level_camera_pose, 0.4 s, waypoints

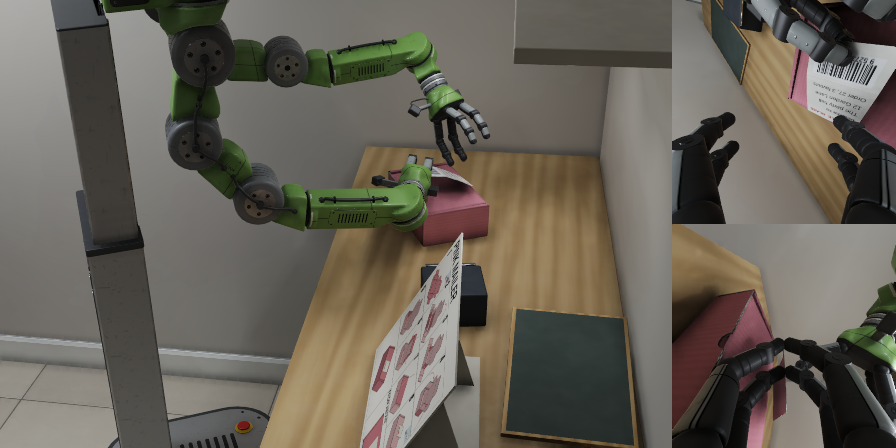R 164 937 1946, 20 14 97, 14 -98 11, 0, tips 18 -6 146, 18 7 146, -18 7 146, -18 -6 146. L 270 888 1960, 42 70 -59, -29 71 64, 110, tips 18 63 147, 18 -63 147, -18 -62 146, -18 62 146. Base. Camera 1931, -1 48 88, 100 3 0
R541734736520514597514402511000t500500500i500500500m500500500r500500500 L568722740542570441471571564110t500500500i500500500m500500500r500500500 B500500500

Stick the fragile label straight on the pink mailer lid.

R540736735517514598514402511000t500503499i500497498m500496499r500505498 L571731734542570442471571564109
